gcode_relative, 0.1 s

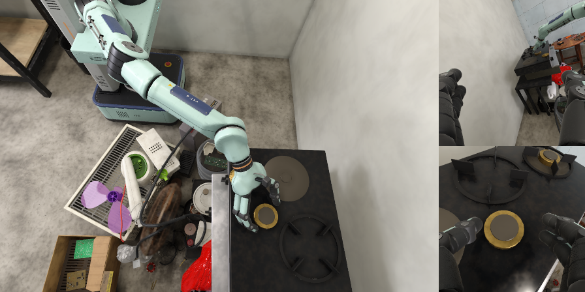R 701 -908 764, 45 -60 -66, -73 -68 12, 94, tips 0 -59 177, 15 58 178, -15 58 178. L 557 37 1011, 39 -92 -7, -86 -34 -38, 152, tips 0 92 177, 15 -91 178, -15 -91 178. Camera 533 -1012 1481, 2 41 -91, 100 5 5

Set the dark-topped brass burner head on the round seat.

T1 G91 G1 X4.4 Y-0.8 Z-8.9 A-0.5 B-0.3 C0.6 S92.0
T1 M100 (thumb) 0.0 1.8 0.0
T1 M100 (index) 0.0 -2.3 0.0
T1 M100 (middle) 0.0 -2.3 0.0
